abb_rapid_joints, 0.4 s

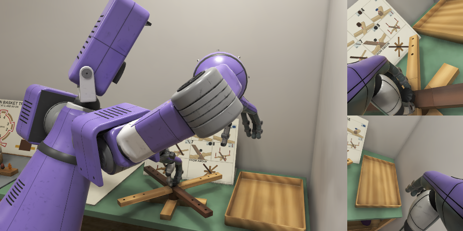R joints 30 119 18 130 99 -62 50, 404 -267 381, 0 0 -100, 100 0 0, 96, tips 15 -12 123, 21 106 124, 4 106 125, -13 107 122. L joints 94 38 -91 121 32 -93 99, 470 91 92, 0 0 -100, -97 -26 0, 23, tips 15 -27 124, 23 -66 125, 6 -65 125, -10 -42 57. Torso joints 443. Base. Camera -340 -862 699, 62 74 -26, 76 -65 0
T_ROB_R: MoveAbsJ [30.2,118.6,18.2,130.4,99.3,-62.4,50.3], vmax, fine, tool0;
T_ROB_R: g_MoveTo 96.0;
T_ROB_R: Set_thumb [14.9,-12.0,123.1];
T_ROB_R: Set_index [21.1,105.6,124.2];
T_ROB_R: Set_middle [4.0,106.3,125.3];
T_ROB_R: Set_ring [-12.5,106.7,121.6];
T_ROB_L: MoveAbsJ [93.9,37.9,-91.1,121.0,32.3,-92.7,99.0], vmax, fine, tool0;
T_ROB_L: g_MoveTo 22.9;
T_ROB_L: Set_thumb [15.2,-27.3,123.9];
T_ROB_L: Set_index [23.4,-65.7,125.0];
T_ROB_L: Set_middle [6.1,-64.7,125.1];
T_ROB_L: Set_ring [-10.3,-41.6,56.7];
Set_torso [443.1];
Set_base [0.0,0.0,0.0];

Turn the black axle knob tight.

T_ROB_R: MoveAbsJ [30.0,118.6,18.3,130.2,99.3,-62.3,50.2], vmax, fine, tool0;
T_ROB_L: MoveAbsJ [95.5,46.6,-93.4,122.3,34.0,-69.5,73.8], vmax, fine, tool0;
T_ROB_L: g_MoveTo 7.7;
T_ROB_L: Set_thumb [18.5,-55.3,113.9];
T_ROB_L: Set_index [21.4,-53.0,121.0];
T_ROB_L: Set_middle [6.1,-53.1,120.5];
T_ROB_L: Set_ring [-10.3,-43.0,55.7];
Set_base [0.0,-0.1,0.0];
